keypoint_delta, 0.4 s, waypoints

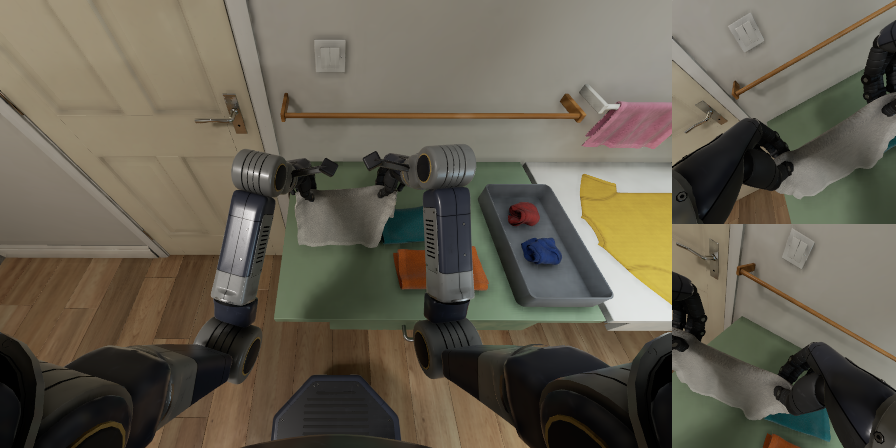R 107 489 434, -21 98 5, 0 -5 100, 2, tips 16 39 123, 21 57 125, 4 57 125, -12 50 120, -27 53 109. L -60 503 434, 21 98 4, 0 5 -100, 2, tips 15 -40 123, 21 -58 125, 4 -57 125, -13 -53 120, -27 -54 109. Base. Head 0 55. Camera 1559, 0 82 57, 100 0 0

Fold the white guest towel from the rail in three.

R500514479500500498500501489t502520491i499488495m500494498r500500500l500500500 L500513478500499500500500491t502480491i499512495m500506497r500500500l500500500 B500500500
